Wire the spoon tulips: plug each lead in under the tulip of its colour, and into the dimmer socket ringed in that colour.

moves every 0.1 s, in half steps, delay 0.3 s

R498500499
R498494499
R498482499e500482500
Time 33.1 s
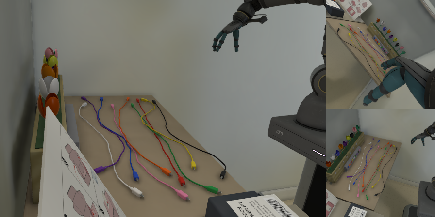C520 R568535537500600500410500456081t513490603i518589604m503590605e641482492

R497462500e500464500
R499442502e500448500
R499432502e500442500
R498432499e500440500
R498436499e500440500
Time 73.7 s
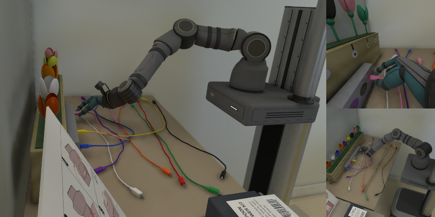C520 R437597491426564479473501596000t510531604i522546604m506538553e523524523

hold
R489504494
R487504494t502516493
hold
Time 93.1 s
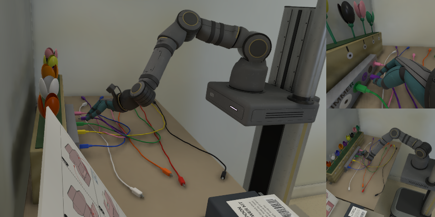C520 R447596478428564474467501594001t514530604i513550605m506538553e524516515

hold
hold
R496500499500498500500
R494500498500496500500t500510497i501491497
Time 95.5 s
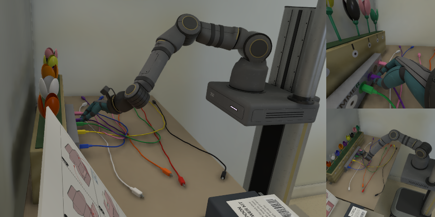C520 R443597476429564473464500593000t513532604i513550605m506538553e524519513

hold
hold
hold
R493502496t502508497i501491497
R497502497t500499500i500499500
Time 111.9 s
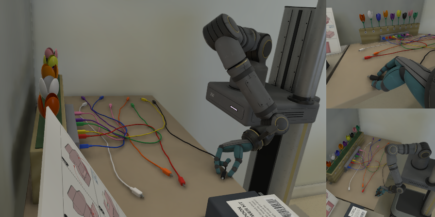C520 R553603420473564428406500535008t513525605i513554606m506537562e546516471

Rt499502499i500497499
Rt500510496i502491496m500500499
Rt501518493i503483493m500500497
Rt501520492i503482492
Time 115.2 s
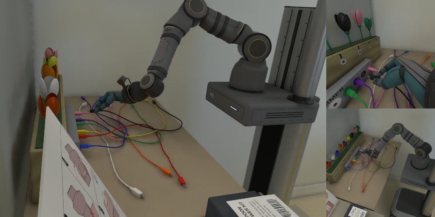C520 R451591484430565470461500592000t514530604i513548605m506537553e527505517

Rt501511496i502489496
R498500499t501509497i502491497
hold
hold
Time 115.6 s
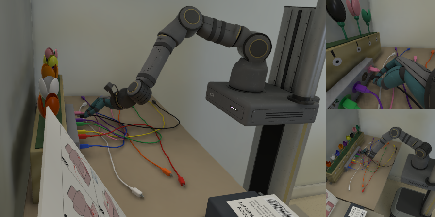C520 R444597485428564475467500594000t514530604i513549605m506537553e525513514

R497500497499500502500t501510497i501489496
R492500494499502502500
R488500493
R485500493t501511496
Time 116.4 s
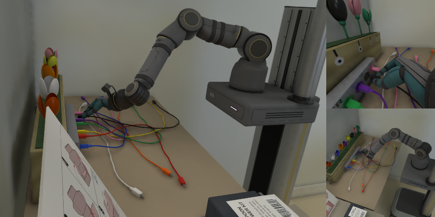C520 R442597484427564476468500595001t514530604i513549605m506538553e524515513

R494500498t502514495i503485494
Rt502516494i503483493
Rt503519493i503481492
Rt503521491i503479490
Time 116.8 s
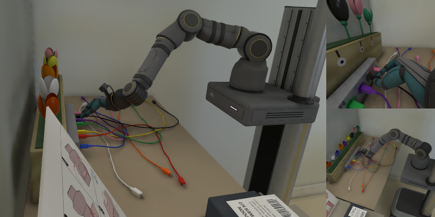C520 R441597484427564476469500595001t513530604i513549605m506538553e524516512

Rt504522490i504478489
R494500495t503520492i501478490
R491500492t504519492i502479490
R488502493i503480491
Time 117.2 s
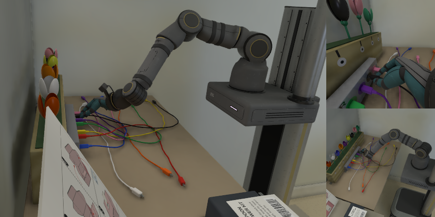C520 R441597484427564476469500595000t513531604i516549605m506538553e524516512

R486502491i504481492
R484502492t504518493
R485502493
R487500494
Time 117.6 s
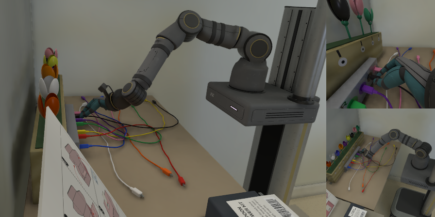C520 R440597483427564476469500595000t513531604i513549605m506538553e524517512

hold
hold
hold
R494500495t504513496i503486495
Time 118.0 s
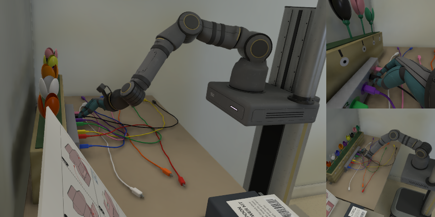C520 R439597483427564476469500595000t513531604i513549605m506538553e524518511

R498500496t502504499i501495499
R501500498t500499500i500501500
R503498500t500498500
R509486502499498502500t500497500i500501499
R515470504500494500500t500497500i500501499
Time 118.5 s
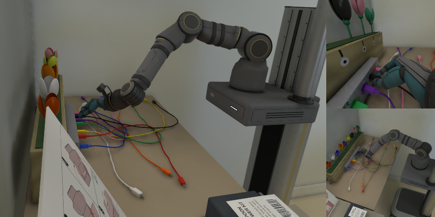C520 R439597483427564476469500595001t512531604i513551606m506538553e524517511

R525454505500482500500t500496500i500503500
R533448501500470500500i500502500
R543456489500460500500t501497500m500500502e519430544
R552470475500452500500t501497500m500498506
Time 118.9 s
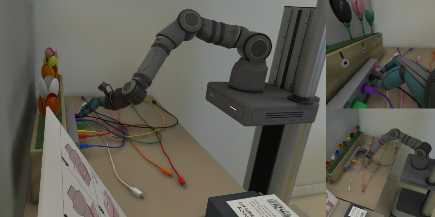C520 R441595483427564475467500595005t512528604i513553605m506538553e524515512

R557482459500448500500
R561490451500446500500m499500504
R563494445500446500500m499501503
R564498444500446500500m500501503
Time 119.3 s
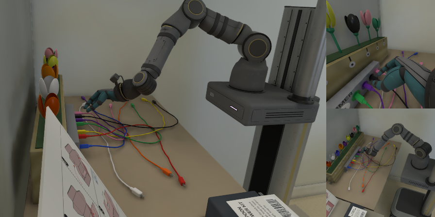C520 R447589481433564461449500586009t513525604i513555605m506537556e527505518

R563498443500444500500m500500502
R563498443500444500500m500500502
R561496441500444500500
R561496441500444500500
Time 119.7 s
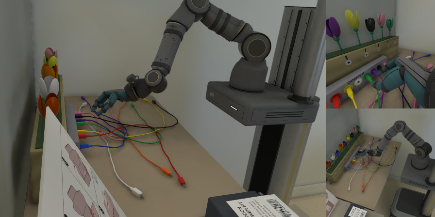C520 R457588472447564444428500569010t513524604i513556605m505537560e529499521

R561496441500444500500m500500501e504498529
R561496441500446500500e503502531
R561498441500446500500
R559496440500446500500
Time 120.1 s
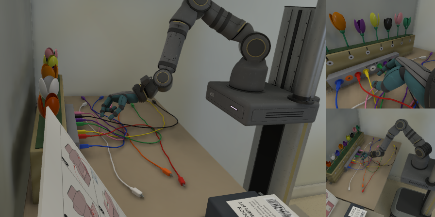C520 R466587463465564432411499545010t513524604i513556605m505537562e531497524

R559498440501444498500
R559500440501444498500
R559506440500444500500
R558512442498444499500
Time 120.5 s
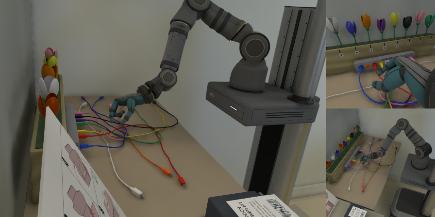C520 R476587453485564425402499519010t513524604i513556605m505537562e531498528

R557518440498444499500
R557522440500444500500
R557526440500446500500
R557528440500446500500
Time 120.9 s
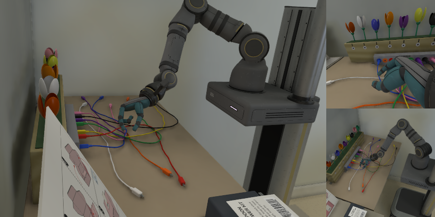C520 R486588444507564424400500490010t513524604i513556605m505537562e530501532

R557528440500446500500
R555528442500446500500
R550526445500450500500
R544522453500456500500
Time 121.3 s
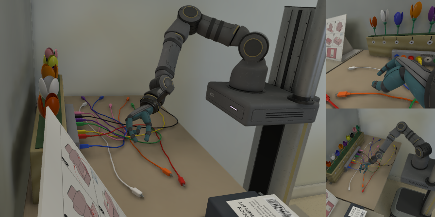C520 R495592435529564429407500463010t513524604i513556605m505537562e527512536

R534518465500466500500
R525512476500476500500
R514508486
hold
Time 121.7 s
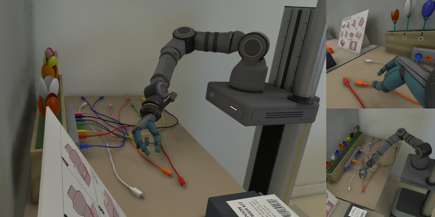C520 R504596427546564439420500440010t513524604i513556605m505537562e526531539

hold
hold
hold
R509502489
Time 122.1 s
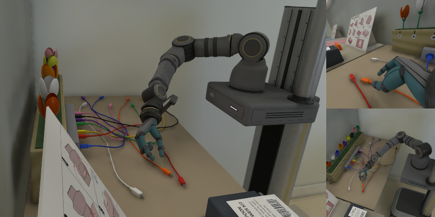C520 R506597425551565443425500434010t513524604i513556605m505537562e526539538

R519506477
R532518464
R537528458498500499500
R529532467
R516528480
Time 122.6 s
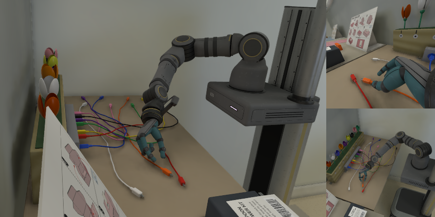C520 R508598423551564443425500434010t513524604i513556605m505537562e526539537

hold
hold
hold
hold
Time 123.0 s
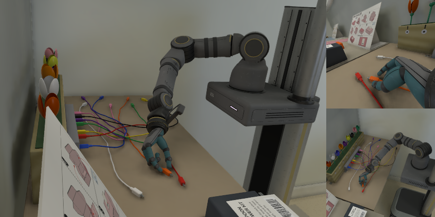C520 R512602418551564442425500434010t513524604i513556605m505537562e525539532

R500500500
hold
Rt500501501i500497500
R499500502t500504501i500495500
Rt500504500i500495500
R499502502t500506500i501494500
Rt500506500i501494500
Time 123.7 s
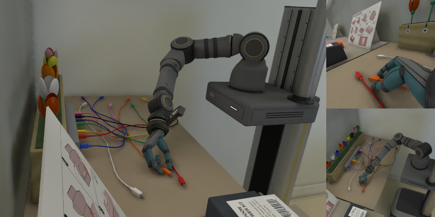C520 R512603418551564442425500434010t513524604i513555605m505537562e525540531

R500500500i501494500
Rt500504498i501495498
Rt500511495i502488495m500500498
Rt501516493i503484492m500500497
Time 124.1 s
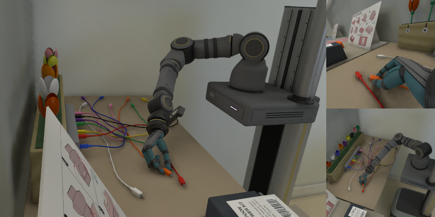C520 R512603418551564442425500434003t513528605i513550606m505537562e525540531

Rt500511496i501490496
R499496502t500508497i500493497m500500497
R497484503500504500500m500500497
R496468505500508500500t501508498
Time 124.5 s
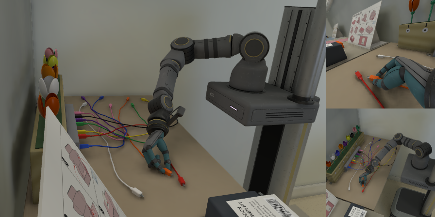C520 R512603418551564442425500434001t513529604i514548605m505537561e525540531

R496452505500518500500m500500497
R494440508500530500500
R487436513500540500500
R478436518500548500500m500500498
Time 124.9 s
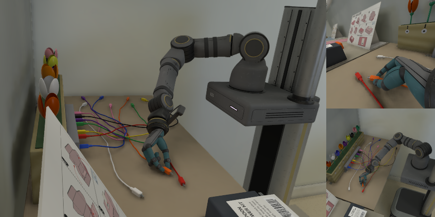C520 R512602418550564442424500435001t513529604i513548605m505537557e524537531

R467440522500554500500
R460444527500556500500
R455448530502556501500t502510497i502491497m500500498
R452450530502556501500t502512496i502489496
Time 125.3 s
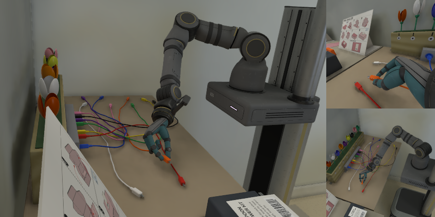C520 R510593419540564434414500449002t513529604i513548605m505537555e524515523

R452452530502556501500t502514495i502487495
R450456529500556500500t502515494i502485494
R452462530500554500500t502517493i503483493
R450470529500554500500t502517493
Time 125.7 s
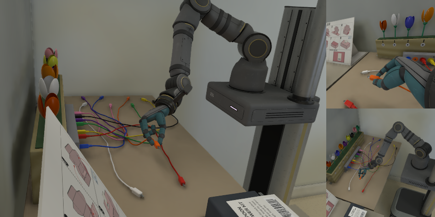C520 R503585422520564426403500475001t513529604i514548605m505537553e530498515

R449482531500554500500t502515494i503484493
R447492529500556500500t502513495i501485494
R446504531500556500500t501507498i499490497
R446514531500556500500t502509497i500489496
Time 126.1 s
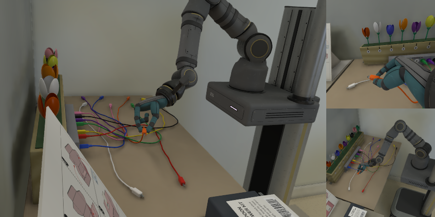C520 R495579427498564423400500503000t513530604i515549605m505537553e536490510

R446522531501554498500t502507498i500491497
R445526530501554498500i501492497
R445530530503554500500
R443530528502556501500t500508498
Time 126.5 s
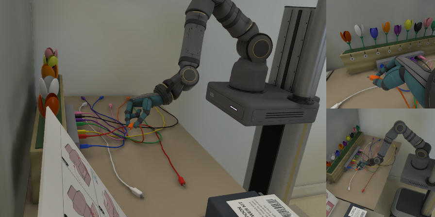C520 R487579431477563426405500531001t513530604i514549606m505537552e538489504

R443532528502556501500
R444532527500556500500
R445534522500554500500
R446536518500554500500
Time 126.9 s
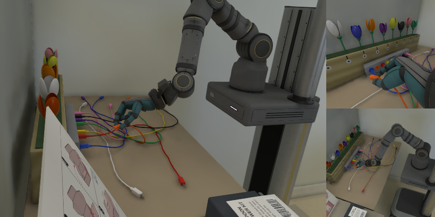C520 R478583436457564436417501556001t514529604i514549605m505537552e536494499

R448540509500554500500
R451542503500554500500
R457542499500548500500
R465538495500542500500
